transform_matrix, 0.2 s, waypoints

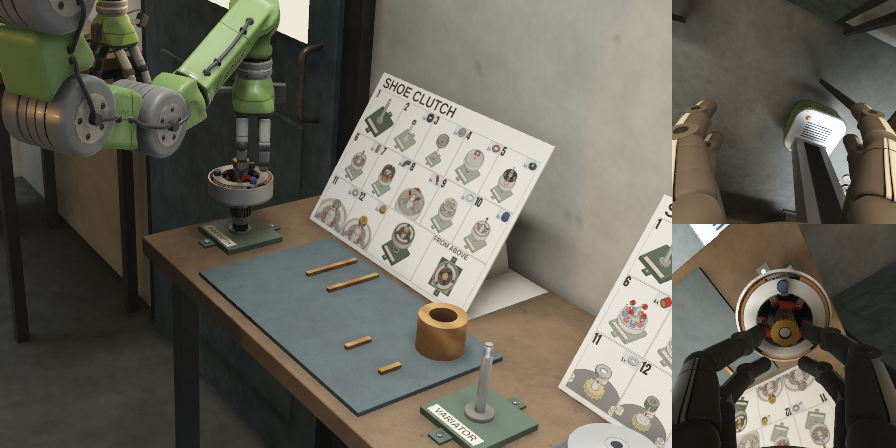R 515 34 150, 1 1 -100, 50 87 1, 34, tips 18 -25 146, 18 25 147, -18 22 146, -18 -22 146. L 442 438 168, 0 0 -100, 34 -94 0, 126, tips 18 74 147, 18 -74 147, -18 -74 147, -18 74 147. Base. Camera -272 -1279 762, 54 73 -43, 82 -57 5
right matrix: -0.869 0.496 0.008 0.515 0.496 0.868 0.012 0.034 -0.001 0.014 -1.000 0.150; gripper: 0.034; thumb: 0.018 -0.025 0.146; index: 0.018 0.025 0.147; middle: -0.018 0.022 0.146; ring: -0.018 -0.022 0.146
left matrix: 0.941 0.338 -0.003 0.442 0.338 -0.941 0.003 0.438 -0.002 -0.004 -1.000 0.168; gripper: 0.126; thumb: 0.018 0.074 0.147; index: 0.018 -0.074 0.147; middle: -0.018 -0.074 0.147; ring: -0.018 0.074 0.147
base: 0.000 0.000 0.000

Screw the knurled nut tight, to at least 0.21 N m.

right matrix: -1.000 0.016 0.006 0.517 0.016 1.000 0.017 0.043 -0.006 0.017 -1.000 0.150; middle: -0.018 0.024 0.146; ring: -0.018 -0.024 0.146
